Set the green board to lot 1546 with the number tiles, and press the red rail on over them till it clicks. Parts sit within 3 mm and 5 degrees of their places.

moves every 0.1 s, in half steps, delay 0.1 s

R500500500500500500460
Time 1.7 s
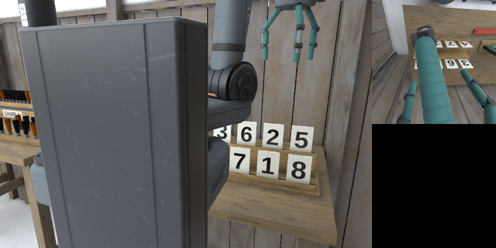C516 R574511440500600501407500464128e530449402

R504500505499488497460
R509500511498468496460
R521502523494442491460
R532508535489416488460
R537518541486402488460
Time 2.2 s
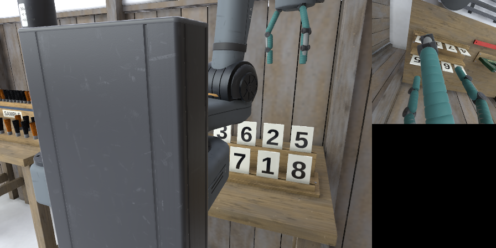C516 R579511444506600497430502429094e533450406

R540526545483398489460
R541534546481400490500
R541542546478400490500
R541552546477398492500
R541558546473400494500
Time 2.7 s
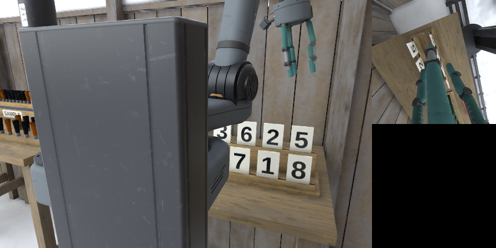C516 R588520455519598490507489401054e539452415

R541564544470402495500
R539570543467402495500
R534576539463402497500
R533580536460404500500
R530586531458406501500
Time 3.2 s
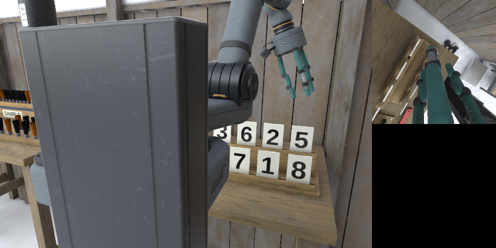C516 R600541468535592483584461462054e545460431

R526590526456408502500
R520594520466432501500
R513594516486470500500
R509578508
R504554501
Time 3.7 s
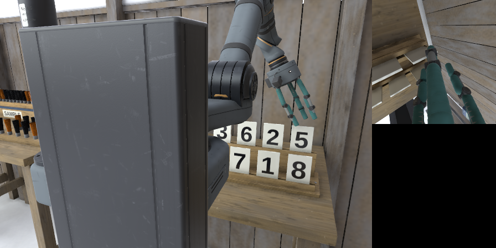C516 R604565473543588480590459515054e550470443

R501528498
R498510499
hold
R500500500
R501500498500500500460
R499510497500500500460
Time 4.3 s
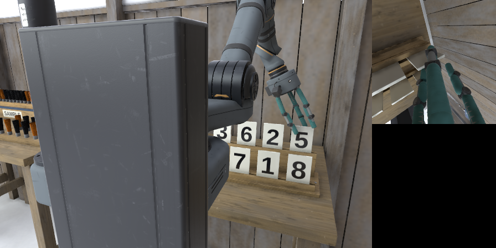C516 R604569473543588481590459514054e550471444

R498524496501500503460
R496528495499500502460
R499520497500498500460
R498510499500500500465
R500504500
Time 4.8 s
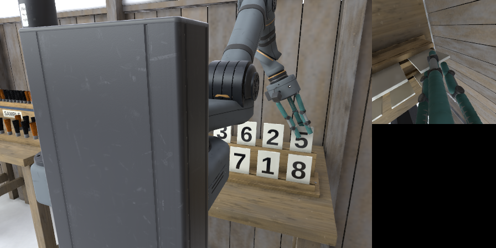C516 R604573472543588481590460515026e551473445

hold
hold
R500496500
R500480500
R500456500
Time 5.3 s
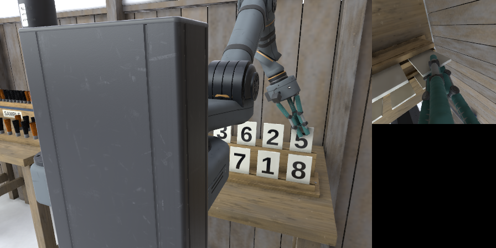C516 R604573472542588480590460515011e551472444

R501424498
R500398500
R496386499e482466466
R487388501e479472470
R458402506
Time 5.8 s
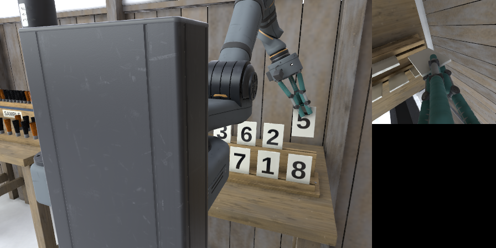C516 R604552472542589481591460515013e547465438

R422420513
R391450519
R373478522498500499500
R367494520
R367502520
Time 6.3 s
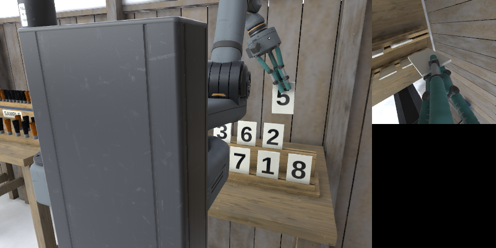C516 R582534476543589482590460515011e533458434

R367510520
R370514520
R383518518
R401520516
R430516511
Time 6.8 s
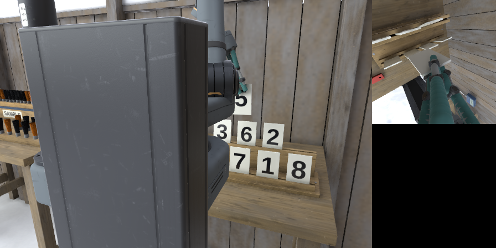C516 R547537481543588481590459515011e517457439

R458510506502500501500
R482506502
R496502499
hold
hold
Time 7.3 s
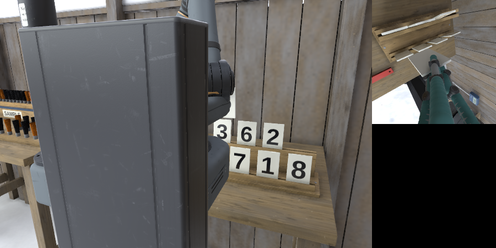C516 R537539483543589481590460515011e512457441

hold
hold
B500504500
B500512500
B500522500
B500531500
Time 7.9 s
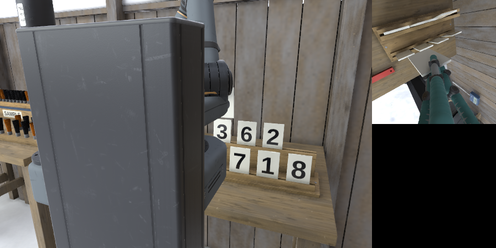C516 R535539484542589482591460514011e510457441

B500539500
B500546500
B500552500
B500557500
B500562500
